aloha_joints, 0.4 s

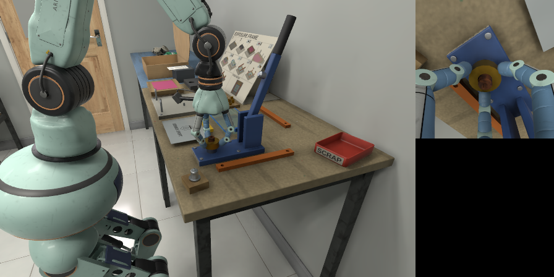R joints 21 6 128 6 37 -52, 312 -125 54, -1 1 -100, 90 44 -1, 41, tips 0 -28 146, 24 14 147, -26 15 147. Torso joints 219. Base. Camera 117 -672 374, 28 83 -48, 94 -33 -3
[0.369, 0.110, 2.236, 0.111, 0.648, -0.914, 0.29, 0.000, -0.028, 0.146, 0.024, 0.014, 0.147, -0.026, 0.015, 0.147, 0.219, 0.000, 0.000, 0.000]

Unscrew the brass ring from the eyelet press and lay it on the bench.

[0.367, 0.108, 2.237, 0.109, 0.644, -1.029, 0.14, 0.000, 0.003, 0.130, -0.013, -0.007, 0.121, 0.012, -0.006, 0.122, 0.219, 0.000, 0.000, 0.000]
